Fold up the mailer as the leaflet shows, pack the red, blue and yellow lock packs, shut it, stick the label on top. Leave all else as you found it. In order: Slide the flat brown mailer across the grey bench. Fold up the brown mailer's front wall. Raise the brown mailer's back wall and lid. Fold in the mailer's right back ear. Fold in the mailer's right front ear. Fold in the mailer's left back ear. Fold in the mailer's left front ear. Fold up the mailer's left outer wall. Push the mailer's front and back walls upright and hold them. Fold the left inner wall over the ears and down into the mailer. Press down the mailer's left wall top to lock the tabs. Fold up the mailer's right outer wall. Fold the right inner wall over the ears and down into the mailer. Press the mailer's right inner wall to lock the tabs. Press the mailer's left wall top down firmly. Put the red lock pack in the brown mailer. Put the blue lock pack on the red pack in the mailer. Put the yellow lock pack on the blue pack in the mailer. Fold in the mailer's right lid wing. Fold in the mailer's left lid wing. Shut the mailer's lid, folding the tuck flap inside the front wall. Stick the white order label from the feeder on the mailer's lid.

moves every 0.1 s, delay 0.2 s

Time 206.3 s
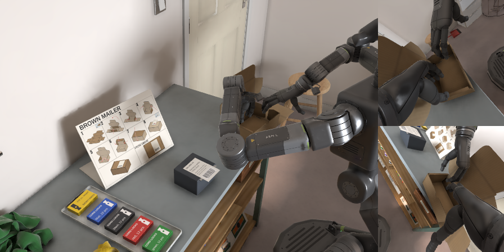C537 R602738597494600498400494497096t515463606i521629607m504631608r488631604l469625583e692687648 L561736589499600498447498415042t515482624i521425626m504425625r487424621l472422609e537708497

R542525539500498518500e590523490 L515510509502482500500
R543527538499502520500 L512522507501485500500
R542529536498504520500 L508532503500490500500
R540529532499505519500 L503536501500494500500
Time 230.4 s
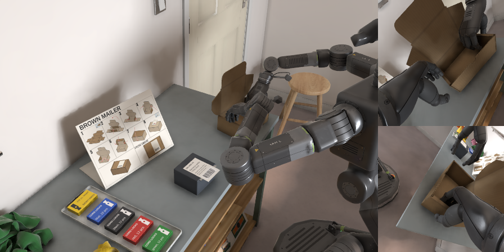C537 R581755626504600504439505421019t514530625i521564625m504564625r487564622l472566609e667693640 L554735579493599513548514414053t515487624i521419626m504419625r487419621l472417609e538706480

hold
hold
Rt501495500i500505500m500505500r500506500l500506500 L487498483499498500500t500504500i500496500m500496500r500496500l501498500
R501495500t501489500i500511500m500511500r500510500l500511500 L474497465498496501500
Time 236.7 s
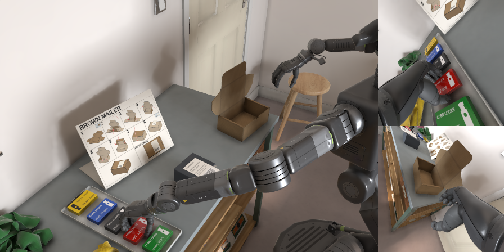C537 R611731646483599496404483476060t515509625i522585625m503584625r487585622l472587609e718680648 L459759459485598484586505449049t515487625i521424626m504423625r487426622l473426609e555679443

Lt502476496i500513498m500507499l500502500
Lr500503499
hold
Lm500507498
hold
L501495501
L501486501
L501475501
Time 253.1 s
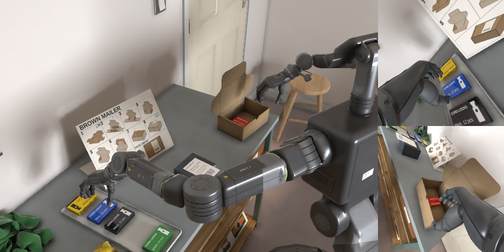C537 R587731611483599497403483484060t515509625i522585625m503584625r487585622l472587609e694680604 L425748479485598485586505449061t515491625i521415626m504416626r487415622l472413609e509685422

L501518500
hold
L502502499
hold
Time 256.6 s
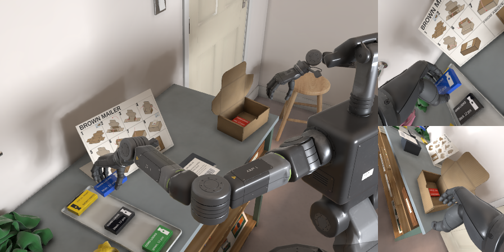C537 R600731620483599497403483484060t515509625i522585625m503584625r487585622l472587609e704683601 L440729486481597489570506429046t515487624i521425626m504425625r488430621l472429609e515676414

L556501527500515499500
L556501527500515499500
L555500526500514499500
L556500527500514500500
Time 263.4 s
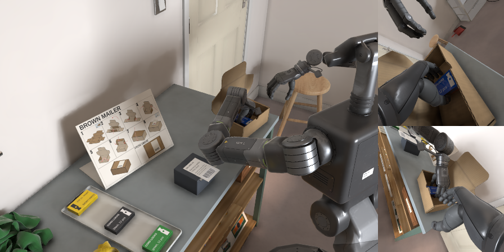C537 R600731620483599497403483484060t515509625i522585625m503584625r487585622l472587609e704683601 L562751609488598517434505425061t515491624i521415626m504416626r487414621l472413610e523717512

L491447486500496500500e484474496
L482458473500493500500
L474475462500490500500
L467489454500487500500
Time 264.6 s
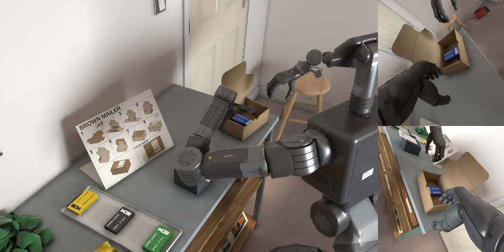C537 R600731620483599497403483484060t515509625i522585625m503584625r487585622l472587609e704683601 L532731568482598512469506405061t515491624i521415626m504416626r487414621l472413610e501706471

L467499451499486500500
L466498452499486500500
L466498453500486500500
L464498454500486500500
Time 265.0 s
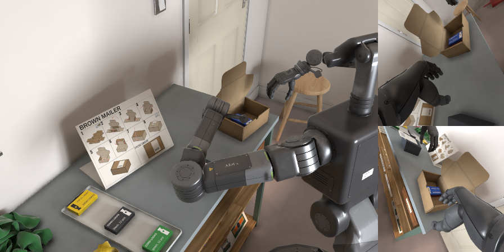C537 R600731620483599497403483484060t515509625i522585625m503584625r487585622l472587609e704683601 L517731547479598507491505401061t515491624i521415626m504416626r487414621l472413610e501699448

L462498455500486500500
L459498457499486500500
L456497461499486500500
L453498466500486500500
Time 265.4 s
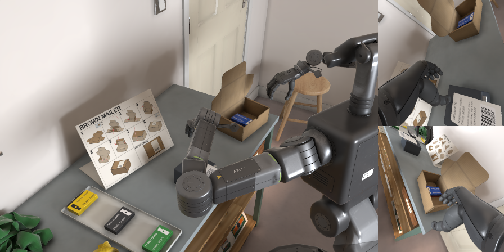C537 R600731620483599497403483484060t515509625i522585625m503584625r487585622l472587609e704683601 L502730529479598503509505401061t515491624i521415626m504416626r487414621l472413610e506688428

L449498469500485500500
L449498473500486500500
L446497476500486500500
L446498478500486500500
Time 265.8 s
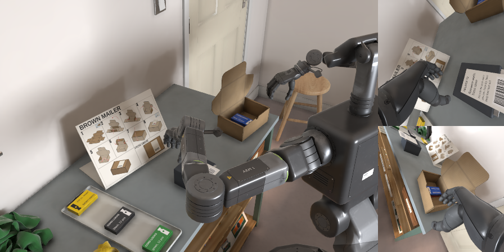C537 R600731619483599497403483484060t515509625i522585625m503584625r487585622l472587609e704683601 L485730519479598500526505404061t515491624i521415626m504416626r487414621l472413610e512680418

L445498478500486501500
L446498479500486501500
L445498479500486501500
L446498480500487500500
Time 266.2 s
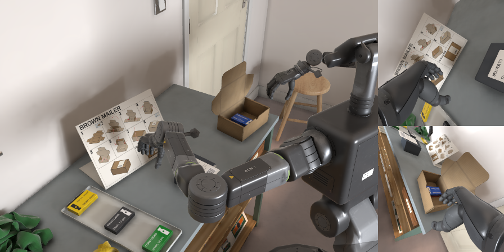C537 R600731619483599497403483484060t515509625i522585625m503584625r487585622l472587609e704683601 L463729510479598496544505410061t515491624i521415626m504416626r487414621l472413610e512679418

L446498480499487500500
L446497480500486501500
L446497479500486501500
L445497479500486501500
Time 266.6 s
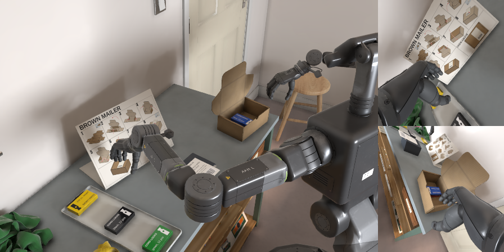C537 R600731619483599497403483484060t515509625i522585625m503584625r487585622l472587609e704683601 L439729501481598492561505421061t515491624i521415626m504416626r487414621l472413610e509684422

L446498479499486501500e487516527
L446500480499485501500e487514532
L446503480500485502500
L454515483500484501500
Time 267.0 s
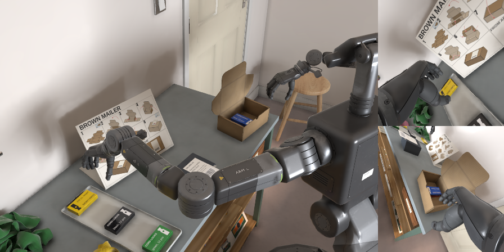C537 R600731619483599497403483484060t515509625i522585625m503584625r487585622l472587609e704683601 L420729494483598488573505432061t515491624i521415626m504416626r487414621l472413610e504690432

R501500500 L468532488500484501500
L484533495499487501500
L494521498
hold
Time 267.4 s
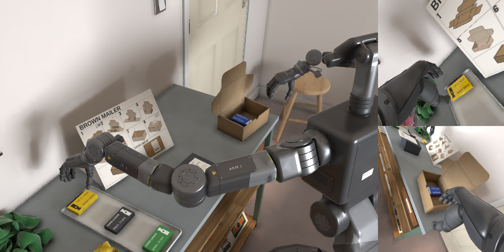C537 R600731620483599497403483484060t515509625i522585625m503584625r487585622l472587609e704683601 L406739489486598485586504448061t515491624i521415626m504416626r487414621l472413610e501695444

hold
hold
L501499500
hold
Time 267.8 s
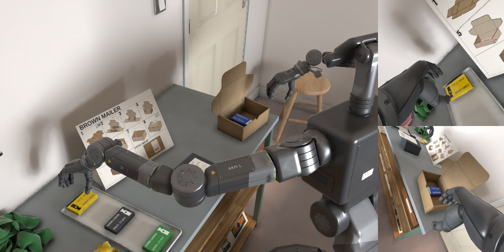C537 R600731620483599497403483484060t515509625i522585625m503584625r487585622l472587609e704683601 L406741489485598485586505450061t515491624i521415626m504416626r487414621l472413610e501696445

L502507499
L503521498
L504534497500499500500
L503539498
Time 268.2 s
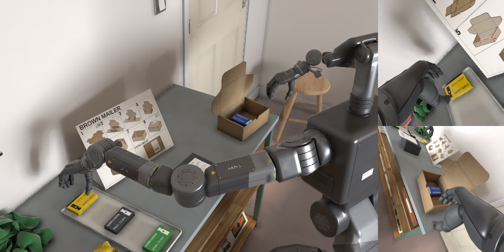C537 R600731620483599497403483484060t515509625i522585625m503584625r487585622l472587609e704683601 L406744488485598484586505450061t515491624i521415626m504416626r487414621l472413610e501697444

L503533499
L502523499
L502512499
hold
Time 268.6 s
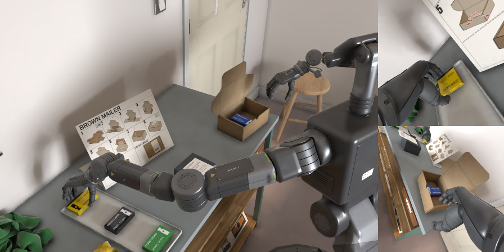C537 R600731620483599497403483484060t515509625i522585625m503584625r487585622l472587609e704683601 L406758488485598485587506451060t515491624i521416626m504416626r487414621l472413610e502701445

hold
Li500501500
Li501501500
Lt500497500i501502500m500503500r500503500l501502500
Lt500495500i501505500m500505500r500505500l501504500
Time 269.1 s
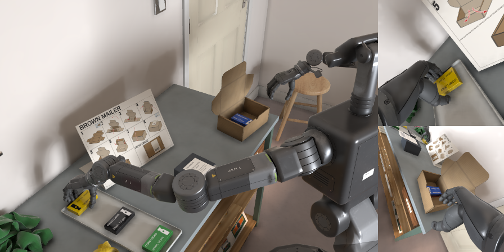C537 R600731620483599497403483484060t515509625i522585625m503584625r487585622l472587609e704683601 L407758488484598486587507451061t515491624i520415625m504416626r487414621l472413610e502702445

Lm500505500r500505500
Lt500496500m500505500r500505500l500503499
Lt500496500i500505500m500506500r500505500l500503500
Lt500496500m500501500r500505500l500504500
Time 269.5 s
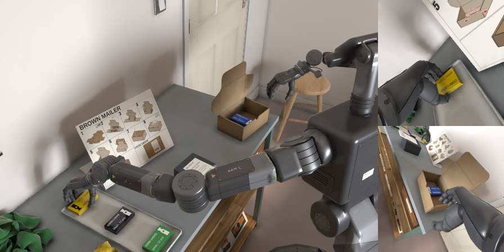C537 R600731620483599497403483484060t515509625i522585625m503584625r487585622l472587609e704683601 L406758488484598486587507451053t515487624i521416625m504421626r487420621l473418609e502702445

Lt500501500i500505500r500505500l500505500
Lt500496499i501503500m500503499r500502500
Lt501487498i500507500m500506498
Lt501479496i500512499m500508498
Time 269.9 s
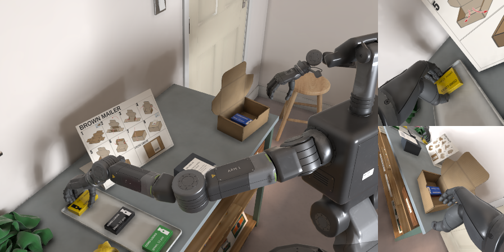C537 R600731620483599497403483484060t515509625i522585625m503584625r487585622l472587609e704683601 L406758488484598486587507451052t515486624i520416625m504422626r487426621l473423609e502702445

Lt501480496i500513499
Lt500481496i500512499m501513497r500502500l500502500
Lt500482497
Lm501513498r500503500
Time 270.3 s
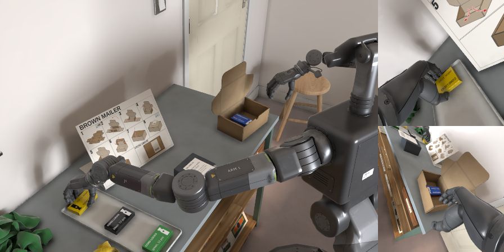C537 R600731620483599497403483484060t515509625i522585625m503584625r487585622l472587609e704683601 L406758488485598485587506451046t516482624i520420625m504421625r487426622l473425609e502702445

hold
L502503498
L502498498
L502489498t500480496r500503499
L501478499
L501468500
L502459500500502500500
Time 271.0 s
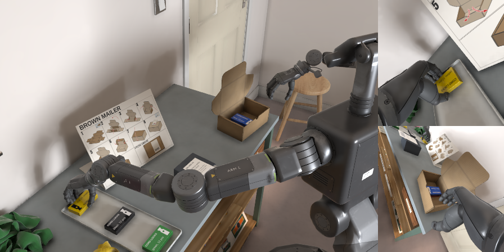C537 R600731620483599497403483484060t515509625i522585625m503584625r487585622l472587609e704683601 L407757488486598484587505451046t516483624i520421625m504422626r487429621l473425609e502701445

L502449500500504500500
L509446502500509500500
L523452508500513500500
L538465514500516500500
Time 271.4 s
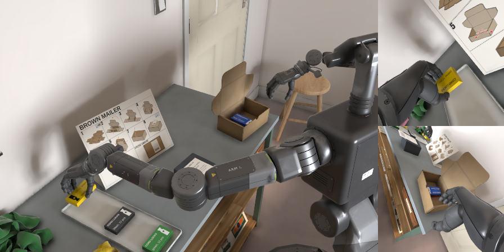C537 R600731620483599497403483484060t515509625i522585625m503584625r487585622l472587609e704683601 L407740488485598485585505448046t516483624i520421625m504422626r487429621l473425609e502695442

L549480518500516500500
L555492520500515500500
L559498521501515500500
L559500521501515499500
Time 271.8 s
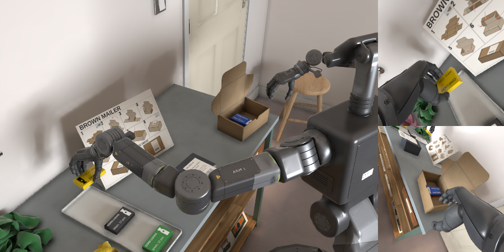C537 R600731620483599497403483484060t515509625i522585625m503584625r487585622l472587609e704683601 L421729493481597488573505432046t516483624i520421625m504422626r487429621l473425609e506689429

L558501521500514499500t499480496i500508499
L558501522500514499500
L558501522500514499500
L558501521501514499500
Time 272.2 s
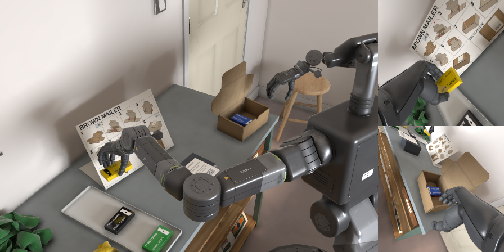C537 R600731619483599497403483484060t515509625i522585625m503584625r487585622l472587609e704683601 L443729502479597492558506419046t515483624i521421625m504422626r487429621l473425609e510682420

L557501521501514499500
L557501521500514499500e503498495
L557501521500514499500
L556500522500514499500
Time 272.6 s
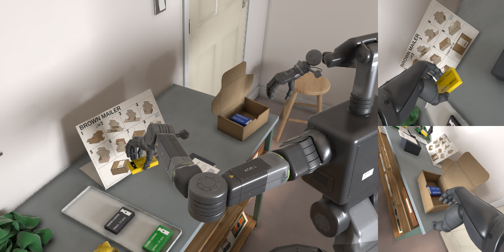C537 R600731620483599497403483484060t515509625i522585625m503584625r487585622l472587609e704683601 L464729510478597496542506409046t515483624i521421625m504422626r487429621l473425609e513678417

L556501522500513499500
L555500525500514499500
L553500528500514499500
L550500532500515500500
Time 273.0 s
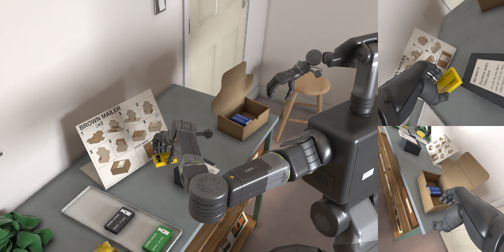C537 R600731620483599497403483484060t515509625i522585625m503584625r487585622l472587609e704683601 L489730520478598500523505403046t515483624i521421625m504422626r487429621l473425609e512680418

L547500536500514500500
L544500539500514500500
L541500542500514499500
L539500545500514500500e485530554
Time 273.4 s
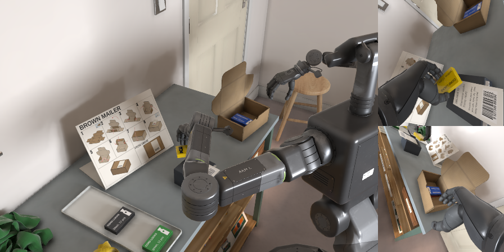C537 R600731620483599497403483484060t515509625i522585625m503584625r487585622l472587609e704683601 L505730532479598503506505400046t515483624i521421625m504422626r487429621l473425609e505690430

L536500547501514500500
L536500548501514500500
L534500547500514500500
L534500547500514500500
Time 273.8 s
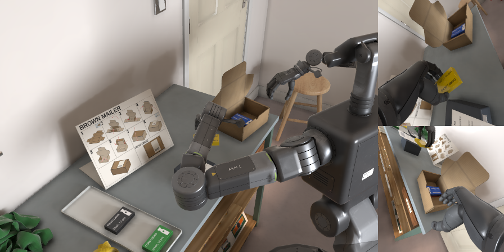C537 R600731620483599497403483484060t515509625i522585625m503584625r487585622l472587609e704683601 L521731552480598508485505401046t515483624i521421625m504422626r487429621l473425609e501702452

L534499547501514500500
L535500547501514500500
L535499548501514500500
L535500548500513500500
